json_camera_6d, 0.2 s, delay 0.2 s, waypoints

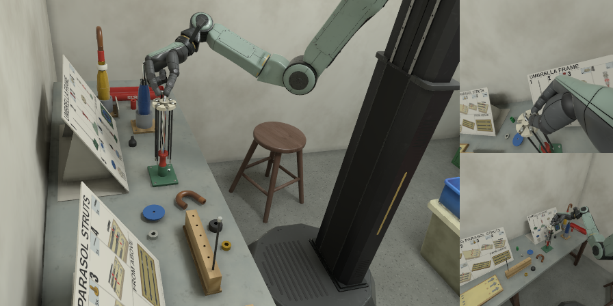R -191 -174 1077, 7 95 -31, -98 2 -18, 0, tips 20 44 148, 22 67 150, 8 54 76, -13 51 67. Base. Camera 757, 12 -82 -55
{"arm": {"position": [-0.191, -0.174, 1.077], "rotation": [0.164, -0.319, -0.934, -0.984, 0.016, -0.178], "gripper": 0.000, "thumb": [0.020, 0.044, 0.148], "index": [0.022, 0.067, 0.150], "middle": [0.008, 0.054, 0.076], "ring": [-0.013, 0.051, 0.067]}, "base": [0.000, 0.000, 0.000]}

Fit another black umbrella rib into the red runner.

{"arm": {"position": [-0.190, -0.171, 1.077], "rotation": [0.162, -0.328, -0.931, -0.984, 0.018, -0.178], "gripper": 0.000, "thumb": [0.023, 0.054, 0.145], "index": [0.024, 0.057, 0.146], "middle": [0.008, 0.054, 0.076], "ring": [-0.013, 0.051, 0.068]}, "base": [0.000, 0.000, 0.000]}
